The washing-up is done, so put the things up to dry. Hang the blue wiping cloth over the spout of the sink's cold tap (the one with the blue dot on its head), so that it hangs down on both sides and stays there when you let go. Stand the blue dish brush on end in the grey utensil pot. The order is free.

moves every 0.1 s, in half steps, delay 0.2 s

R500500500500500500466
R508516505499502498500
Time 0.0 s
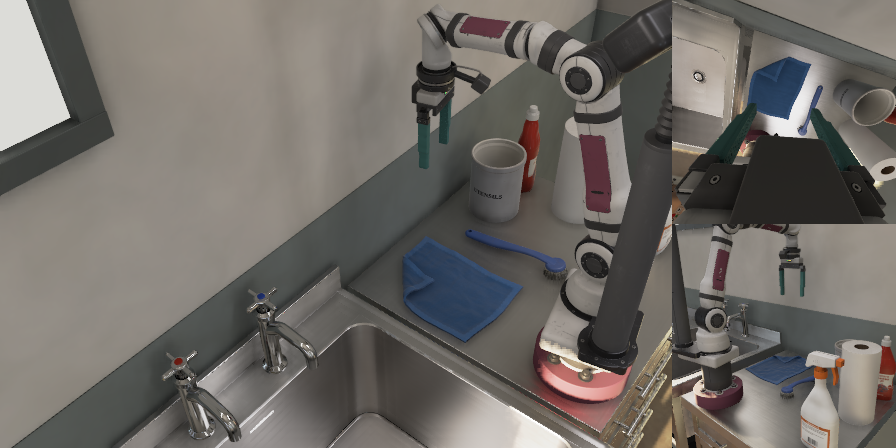C540 R535682516500600500551500586080

R523542515498504494500
R537566525497506493500
R547582529496508491500
R550590530496508489500
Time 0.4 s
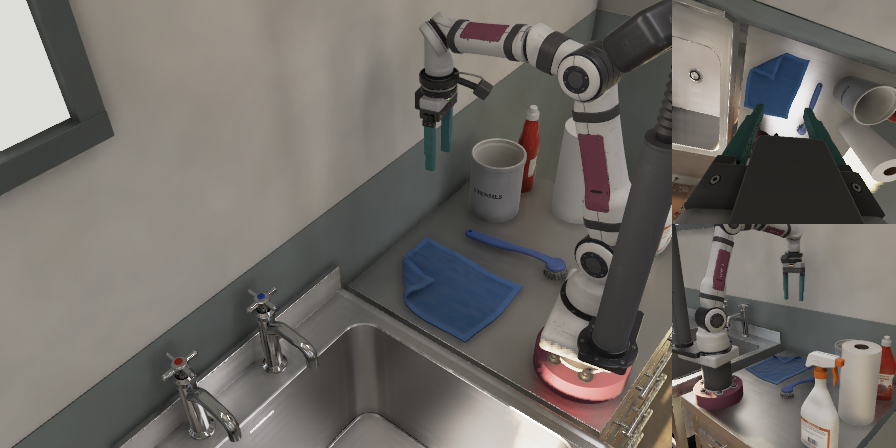C540 R539690519503600498553500585046

R551592532496508489500
R551592532496510489500
R552592532496510489500
R552592532496508489500
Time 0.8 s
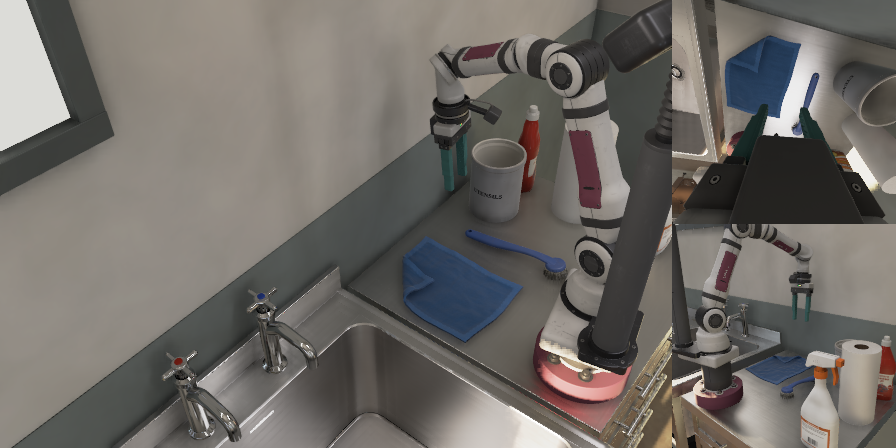C540 R550710525510599493558499581046

R551592534498508488500
R549590533498508488500
R548584531498508488500
R540570526498506490500
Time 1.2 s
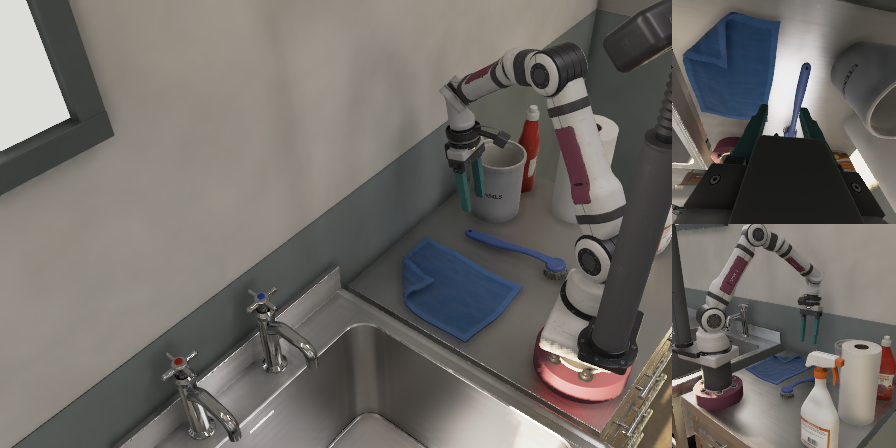C540 R561730532518598489563497577046

R529552519500504494500
R518532513
hold
hold
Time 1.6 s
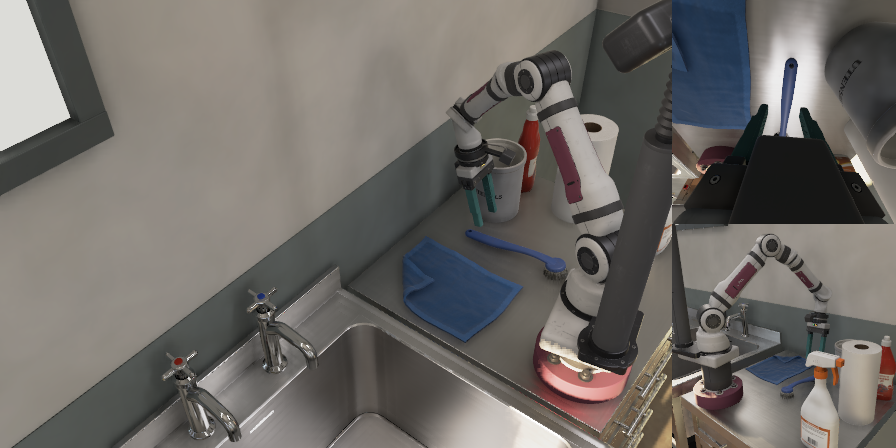C540 R568742536522597486566495575046

R500500500500500500500
R500500500
R501506502
R504528500
R510552498
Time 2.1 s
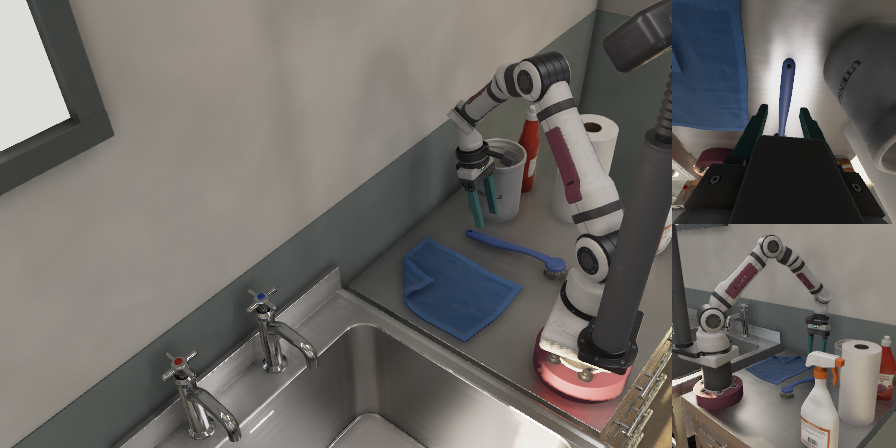C540 R568742536522597486566495575046

R511562500
R508560499
R506548498
R502534499
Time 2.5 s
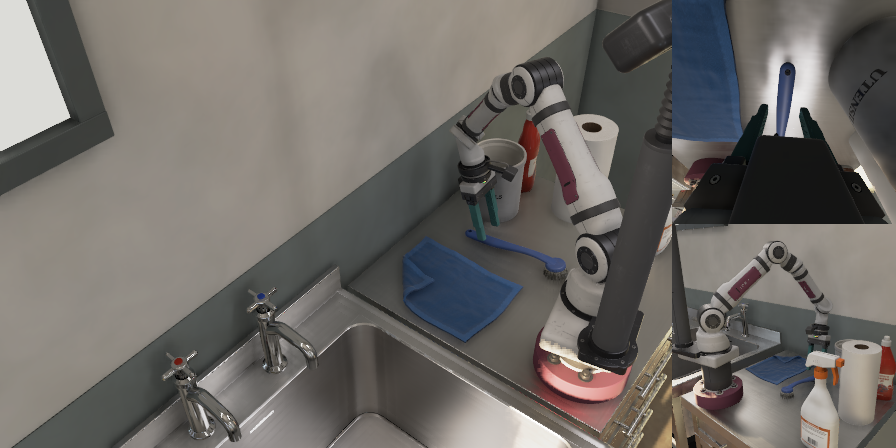C540 R570754536522596486566495575046

R500518500
hold
hold
R500500500500500500460
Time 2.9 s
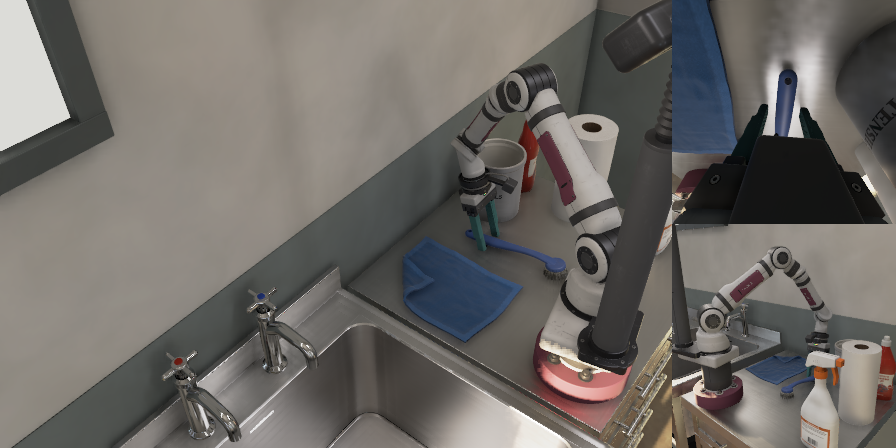C540 R570759536522597486566495575046

R500500500500500500460
R500500500500500500460
R500498500500500500461
hold
R500500500
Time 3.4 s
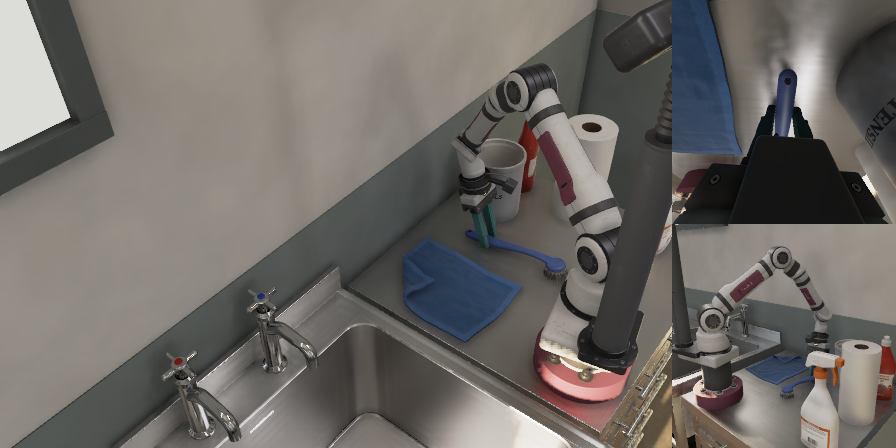C540 R570759536522597486566495575024

hold
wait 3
R500468500
R501434504503500501500
R499408513509500507500
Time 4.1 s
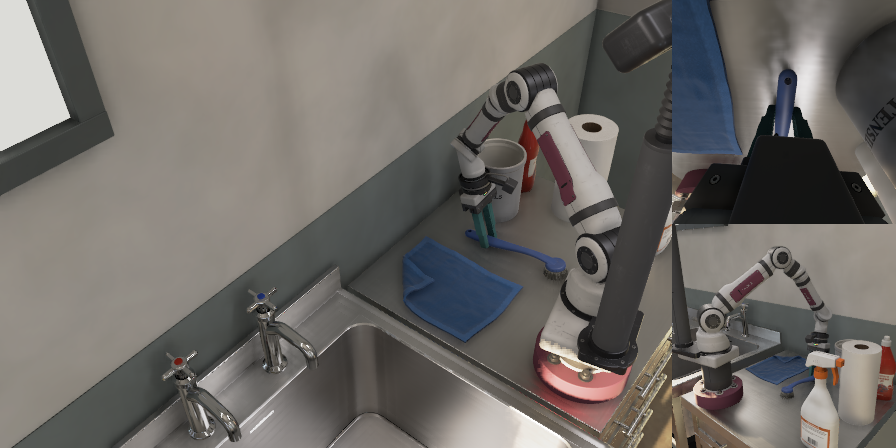C540 R570757536522597487566495575024

R497398520514502514500
R496400529520504520500
R496404536524504523500
R497406537526504524500
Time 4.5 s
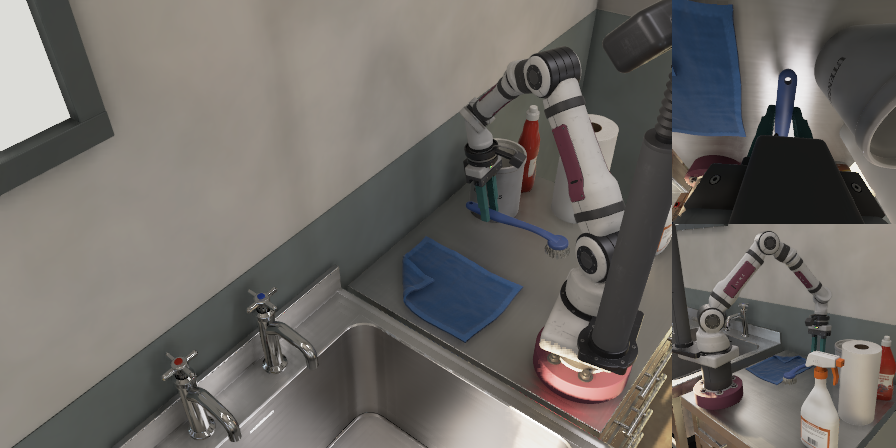C540 R570736540512599497567494574024

R496406536527504526500
R495406538527504526500
R495406538526504524500
R495404538526504524500
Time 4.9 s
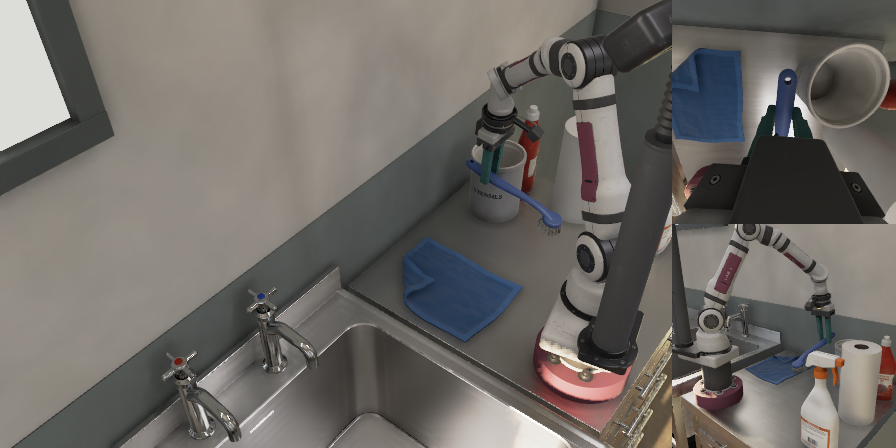C540 R569716548493598517571493570024

R497402537527504526500
R497404537527504526500
R497404537527504526500
R496408542529504526500
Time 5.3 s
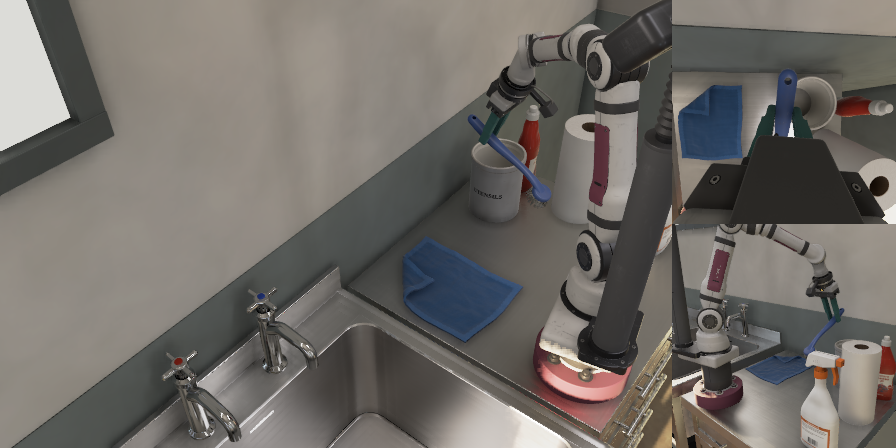C540 R568695556476590536574493566024

R498416546529504526500
R498430552527504526500
R498440558527502526500
R498454563526504524500
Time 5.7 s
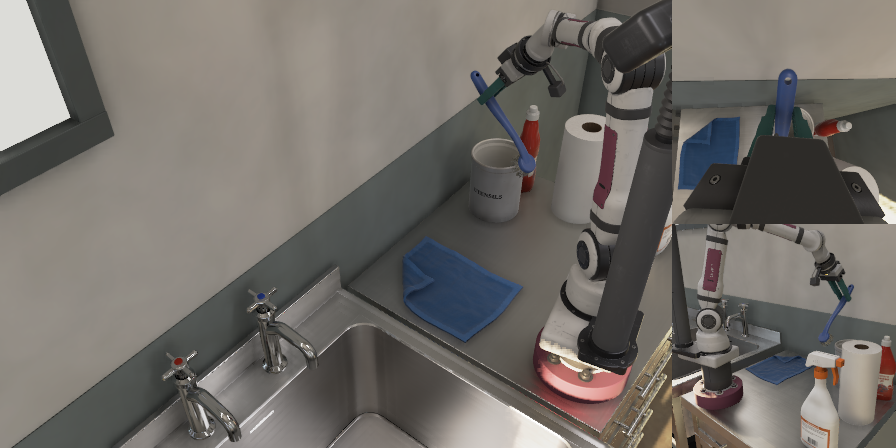C540 R567677566461575554577495563024

R500468564526504522500
R503482554520504518500
R502492540514502514500
R500498522507502508500
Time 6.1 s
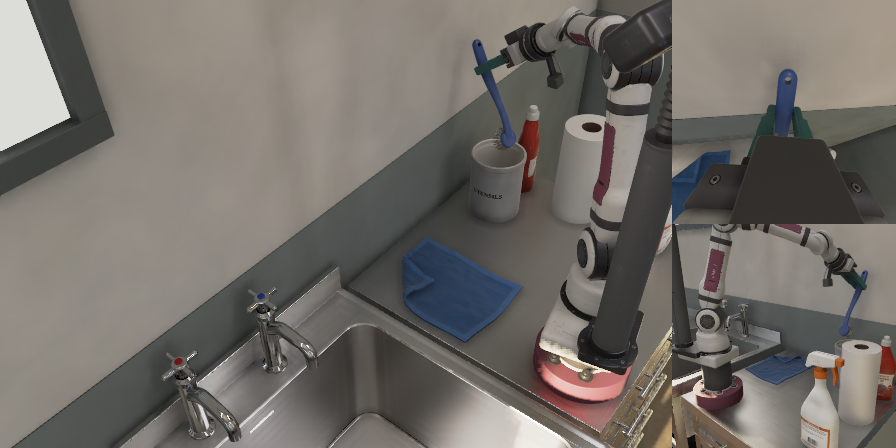C540 R568669579452557566579497561024

R500500506
hold
hold
hold
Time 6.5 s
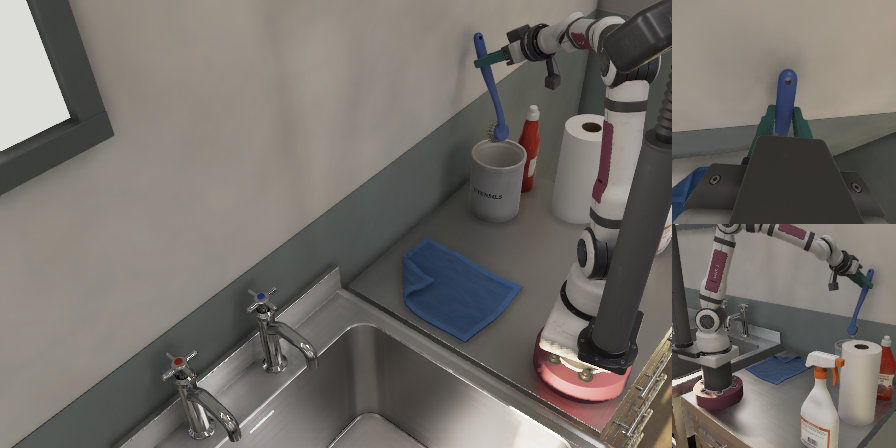C540 R568669582450553569580498560024

hold
R500526500
R501554497
R501578497
R503592497
R503598497
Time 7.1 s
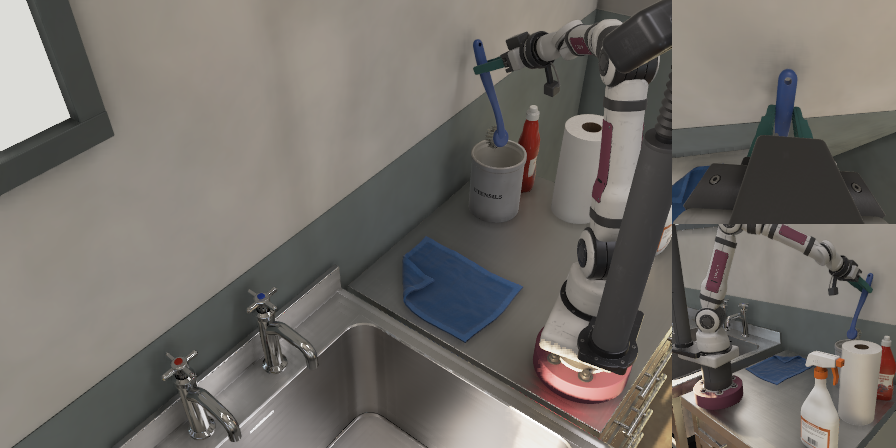C540 R568676582450553569580497560024

R503596497
R502590495
R502580495499500498500
R501562497
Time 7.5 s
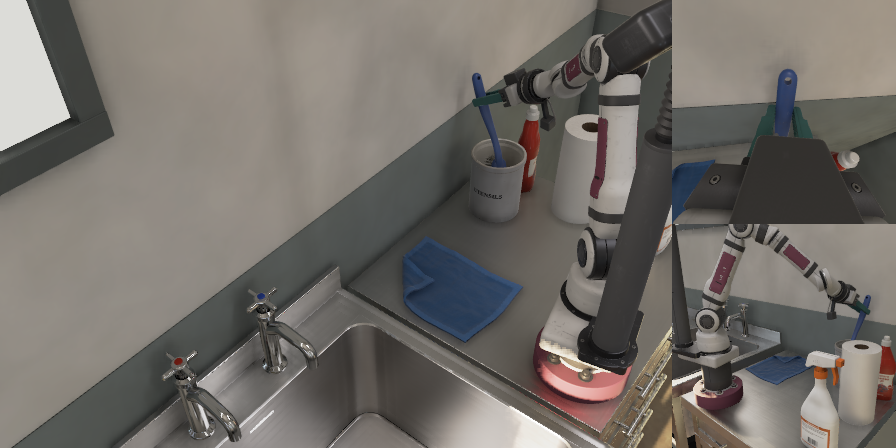C540 R568697581450553569580498560024

R502544499
R499532498
R499526498
R500514500
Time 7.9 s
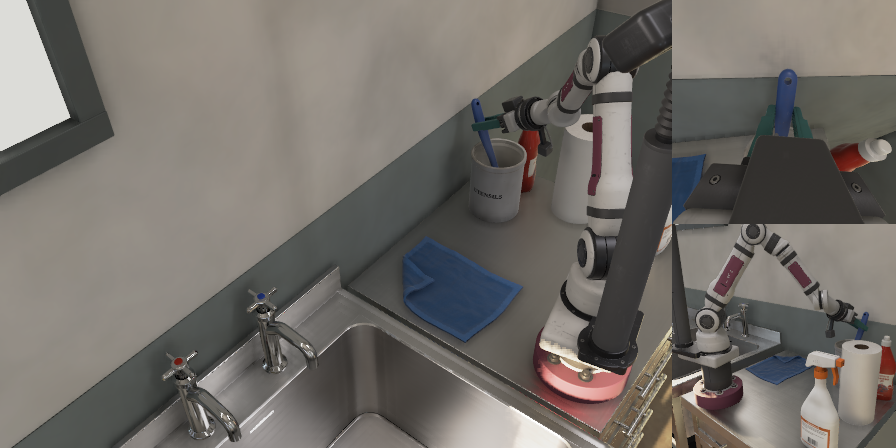C540 R569709581450553569580497560024

hold
R500500500
hold
R500500500500500500510
R500500500500500500508
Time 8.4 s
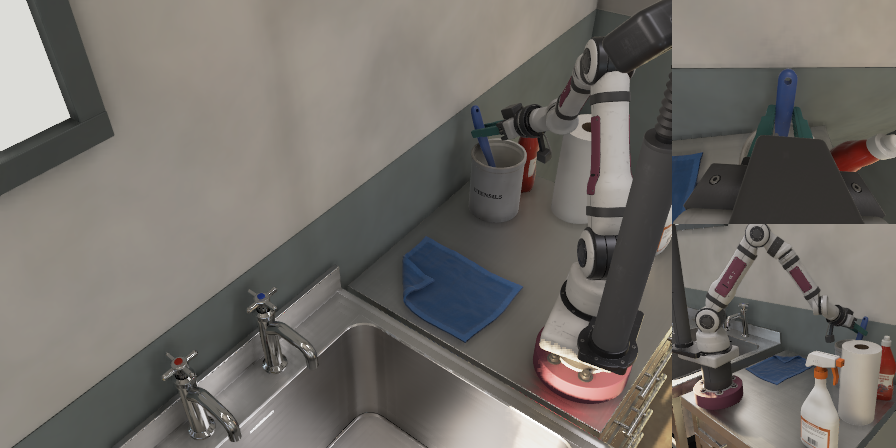C540 R569712581450553569580497560024

hold
hold
R500500500500500500514
hold
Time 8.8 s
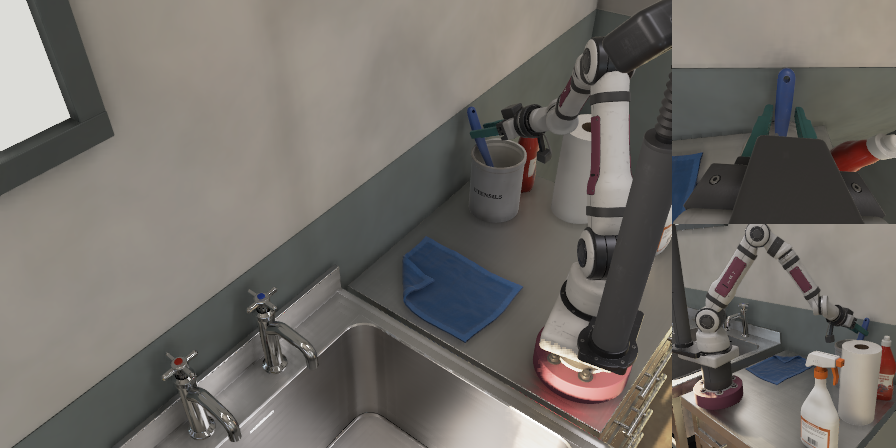C540 R569712581450553569580497560032

hold
hold
hold
hold
R501498497
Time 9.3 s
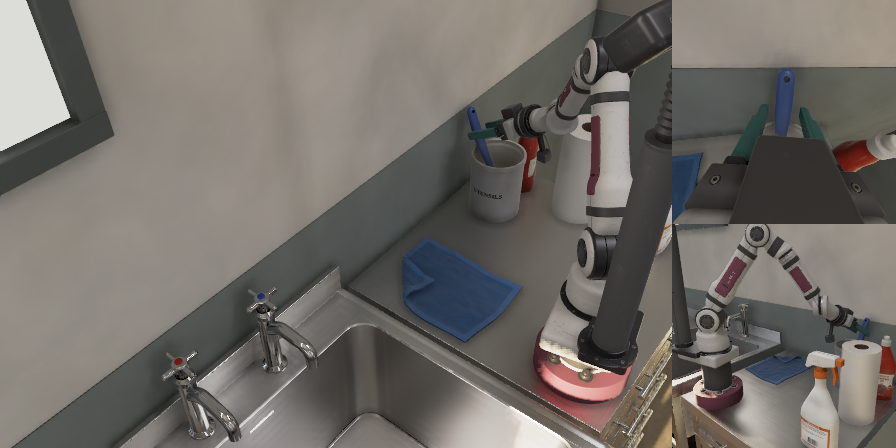C540 R569712581450553569580497560046

R510484486
R518470474
R524462467
R526460467
R521464471
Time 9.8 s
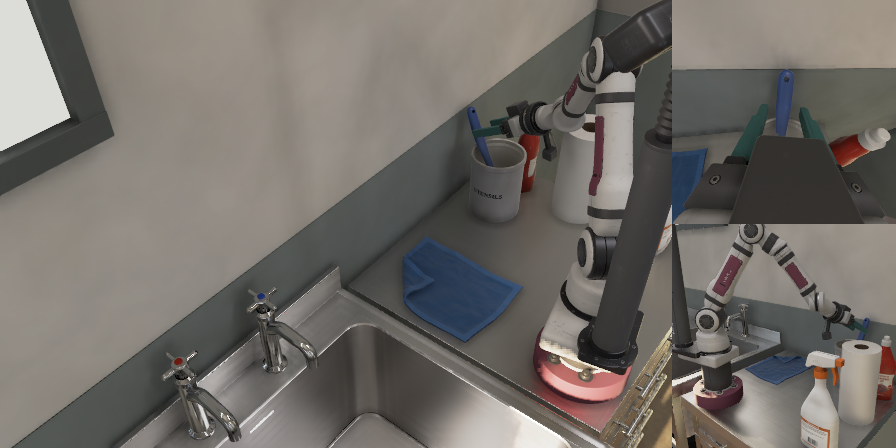C540 R572707576451553569580497560046

R516474479
R508488488
R503496497
hold
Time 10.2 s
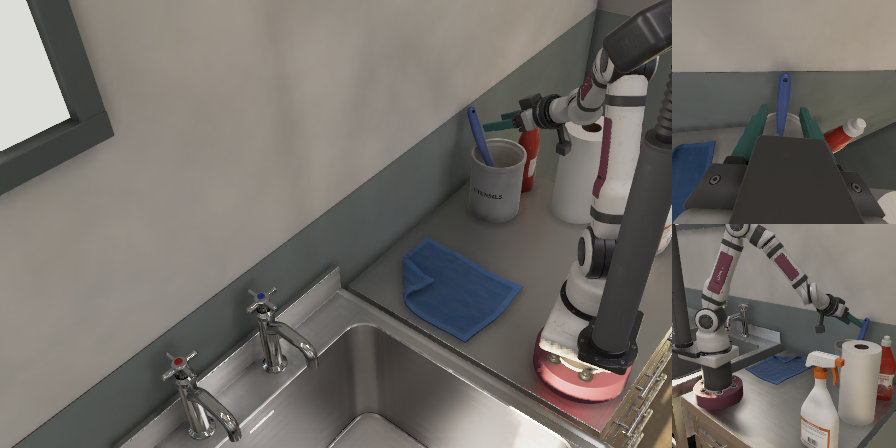C540 R575701571450553569580497560046

hold
R488502490492498501496
R472506476482498503500
R458510467475498501500
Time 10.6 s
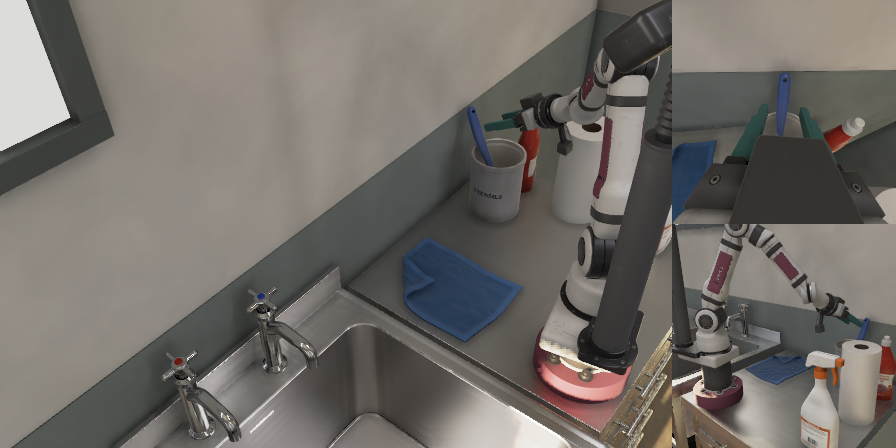C540 R574701570450554567580499560046

R450514459470498500500
R450520457468500499500
R450524457467502497500
R452530458468504495500
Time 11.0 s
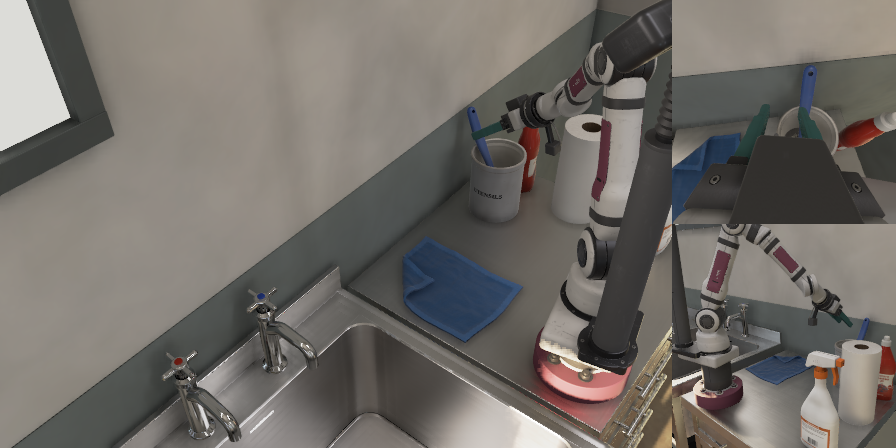C540 R565704562450567555580511559042

R455532459468506495500
R456536461469508492500
R458542462471510492500
R461544463473512491500
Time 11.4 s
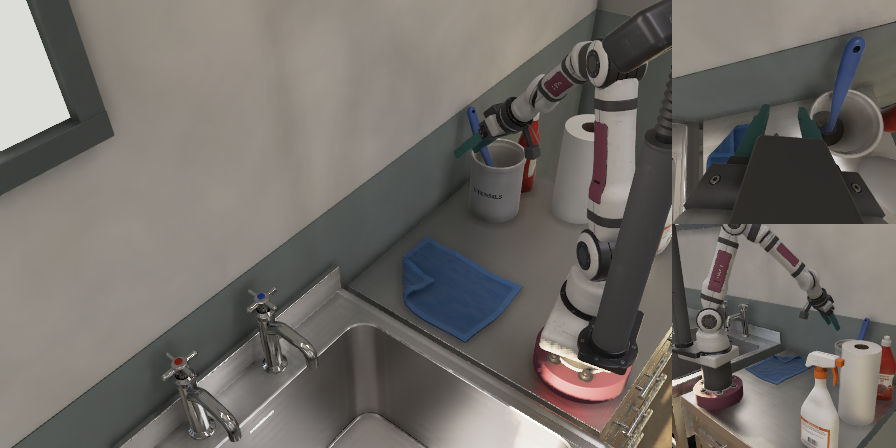C540 R555711554455580540583520552042

R463546465473514491500
R467548468474516488500
R469550469478518487500
R472552470480518486500
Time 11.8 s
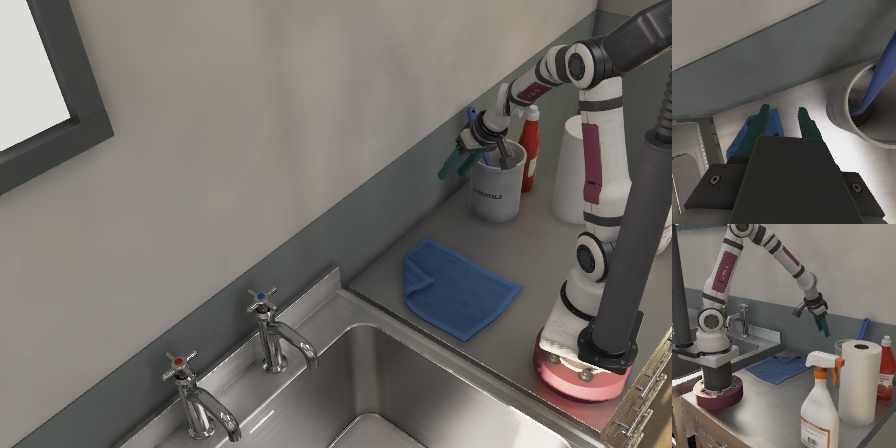C540 R547721546466590528589522539042

R472554472482520485500
R473554474485522482500
R476554477487524482500
R479556478491526482500
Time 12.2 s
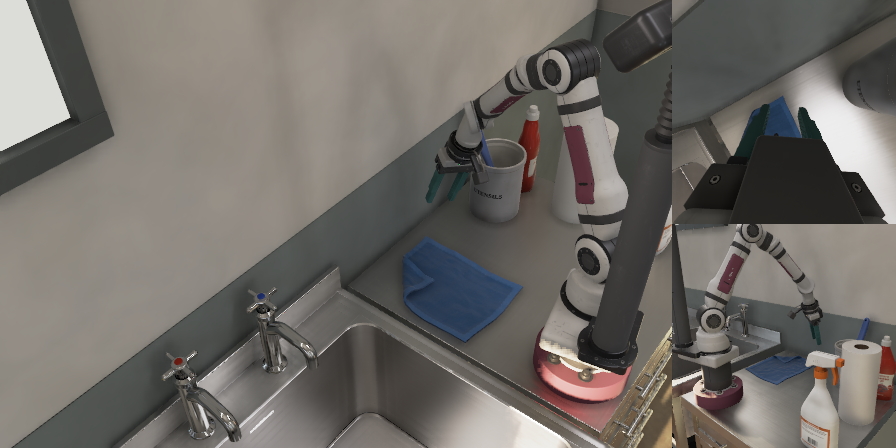C540 R540733540480596520596515523042

R480556480496524482500
R484546485499520485500
R489532489500516489500
R495516493
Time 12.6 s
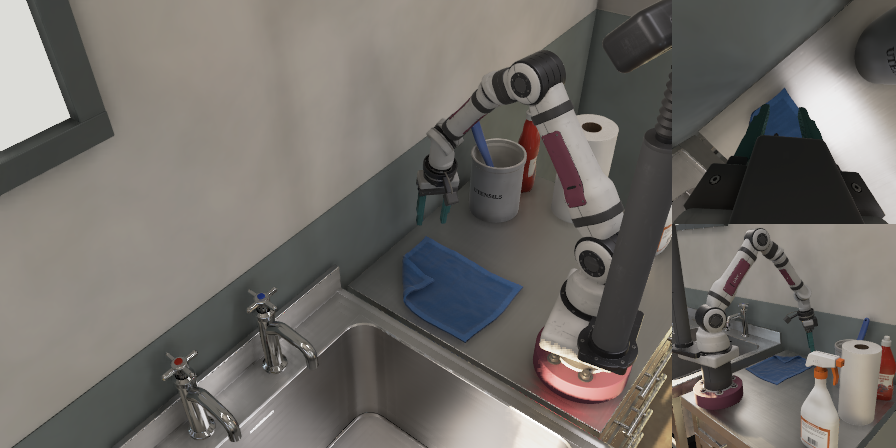C540 R536744536496598517600503506042

R499506496499504498500
hold
hold
R501524502
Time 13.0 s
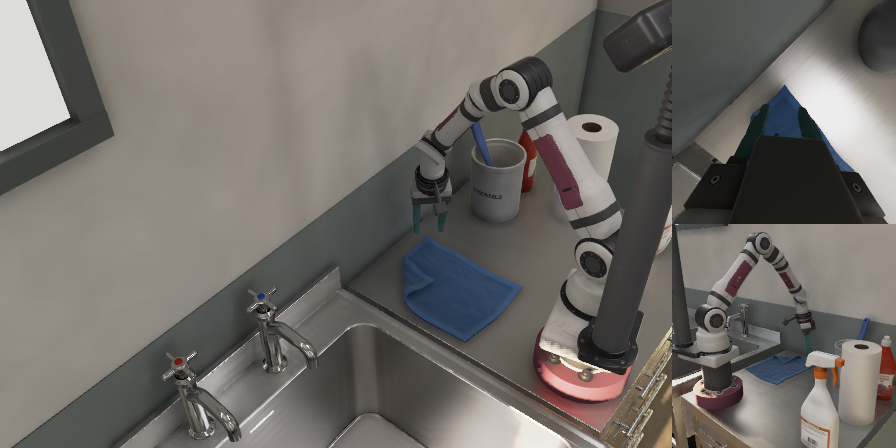C540 R536746535500598517600500502042

R501546504
R501552504
R499544503
R498536501
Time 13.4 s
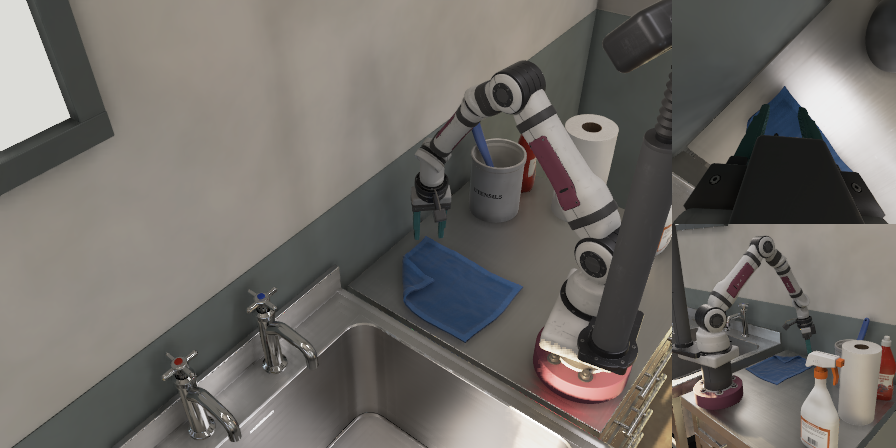C540 R536754536500599517600500501042

R500528500
hold
R500504500
R500504500500500500490
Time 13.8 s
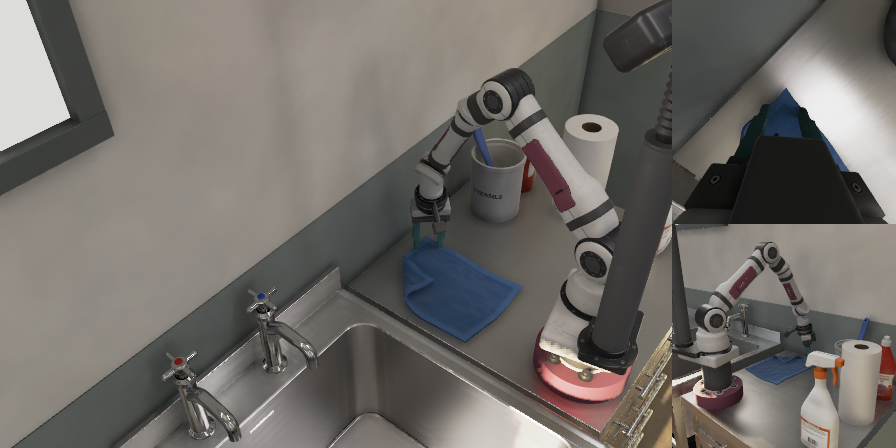C540 R536759536500599517600500502042

R502504499
hold
hold
R500504500500500500490
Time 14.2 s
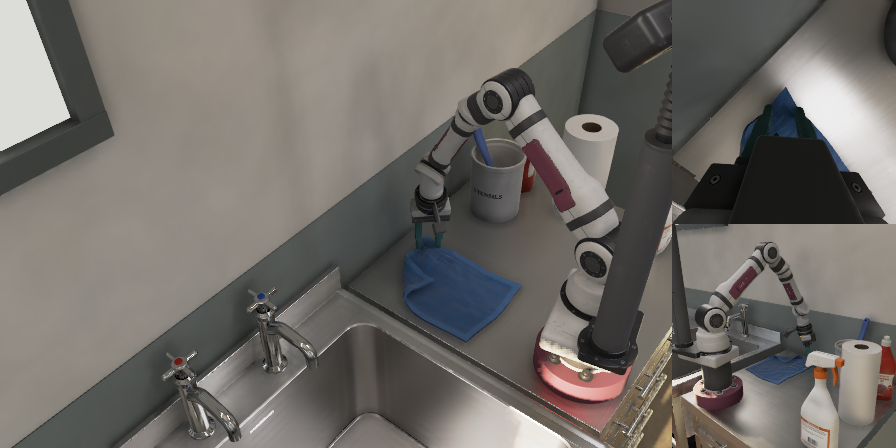C540 R536759536500598517600500502032

R500504500500500500490
R500504500500500500490
R502504499500500500490
R502504499500500500490
hold
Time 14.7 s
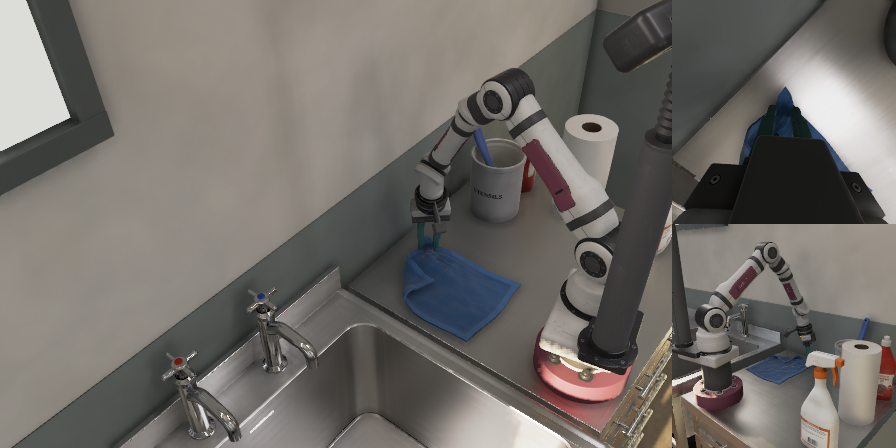C540 R536759536500598517600500502022

R500504500500500500503
hold
R500504500500500500492
R500504500500500500492
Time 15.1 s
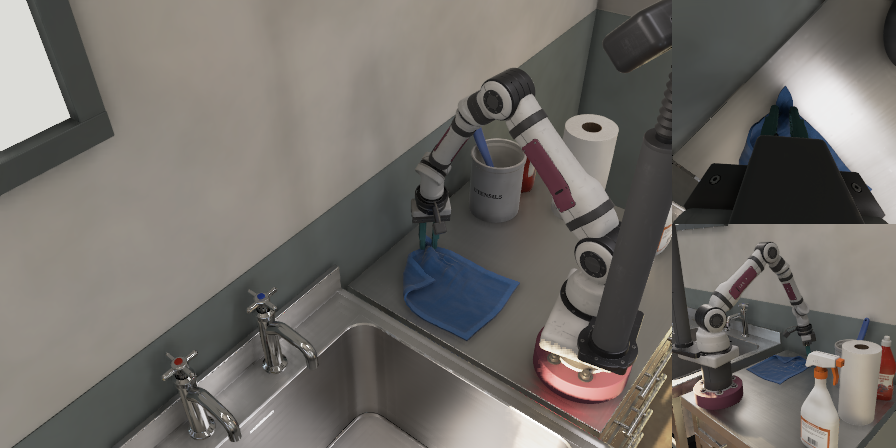C540 R536759536500598518600500502016

R500504500500500500494
hold
hold
hold
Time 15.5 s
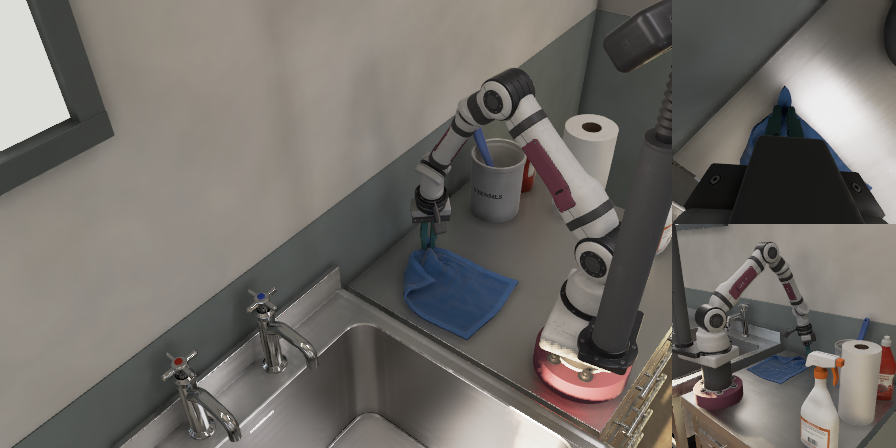C540 R536759536500598518600500502006

R502504499498500501490
hold
hold
hold
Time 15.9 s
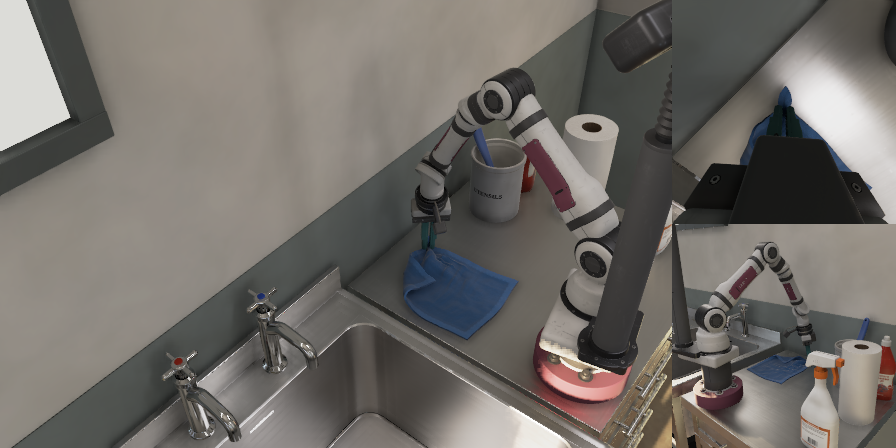C540 R536759536499599517600501502005

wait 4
R501472491
R502438482502498499500
R496414474504492500500
R490402463505488502500
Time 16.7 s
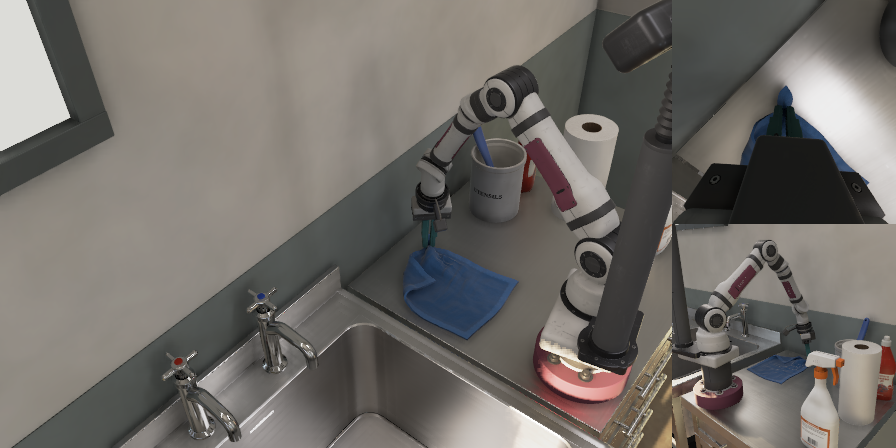C540 R536753534499598518600501502005

R480400452510482505500
R473402446514476508500
R469406441514472510500
R467408440514470510500
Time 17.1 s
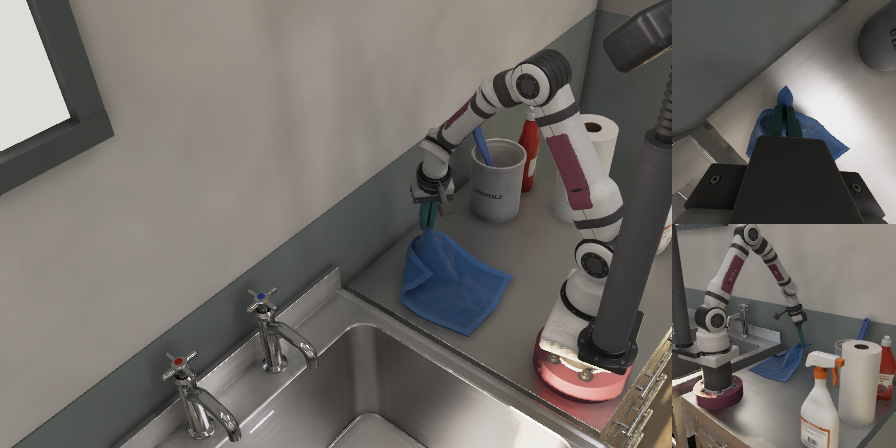C540 R532732525493596526599504515005

R466408438514470510500
R464408439515470511500
R461412436517468511500
R457414431517468511500
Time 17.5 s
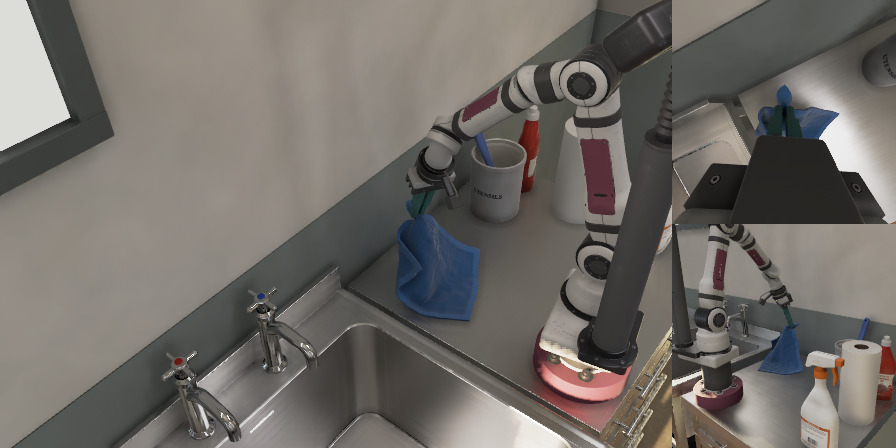C540 R525713513479592534593508536004

R452420428517468511500
R447428426518466513500
R443436423518466513500
R438442421518466513500
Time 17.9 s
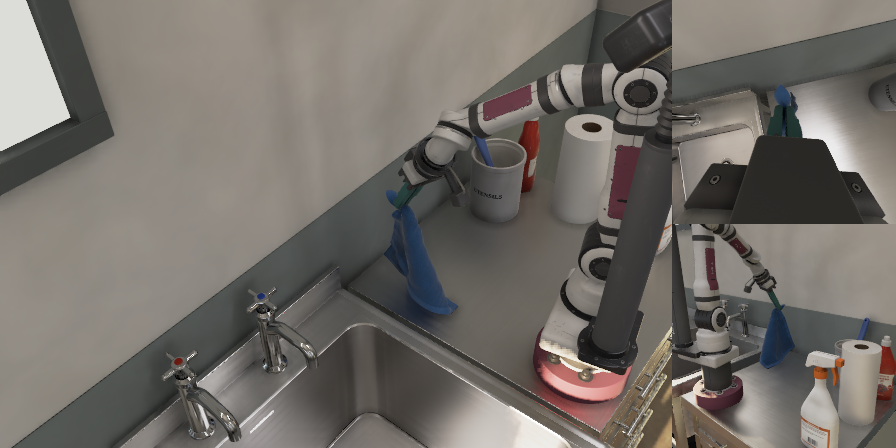C540 R515696498464584540582508557004

R434450420518466513500
R431456419518466513500
R430464417517466511500
R434472422515468511500
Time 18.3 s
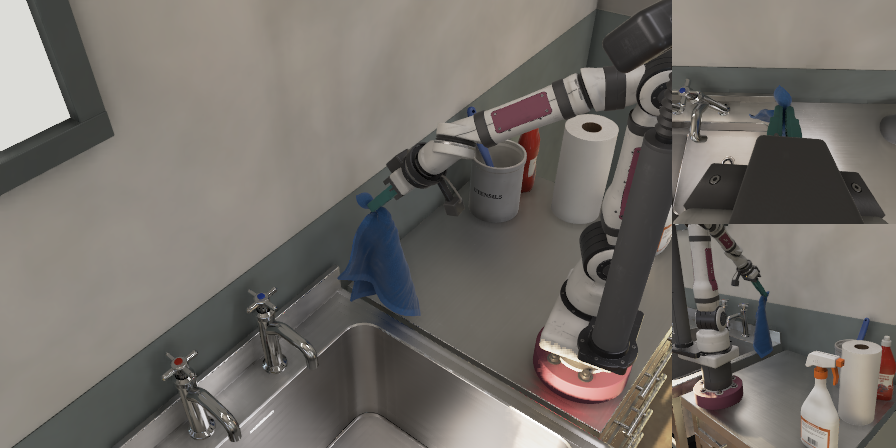C540 R501685481448575541566504575004

R447478439512476510500
R462484456509482507500
R478492476
R492498490
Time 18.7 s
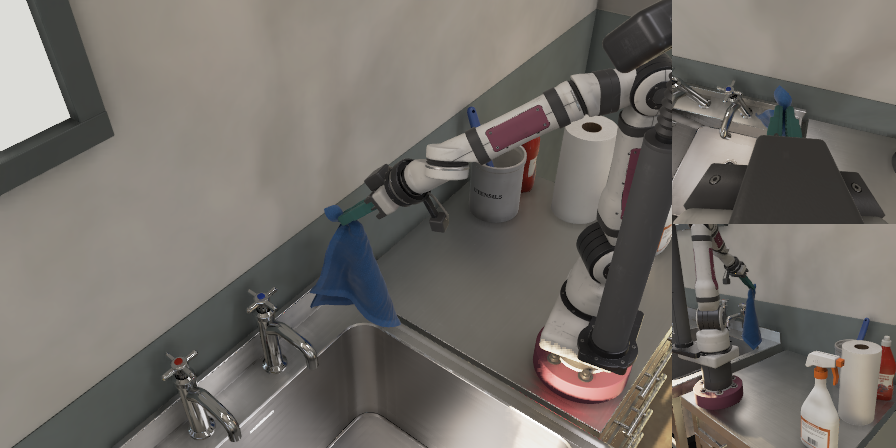C540 R490680469437568538552500585004

R499500498500498500500
hold
R500500500500498500500
hold
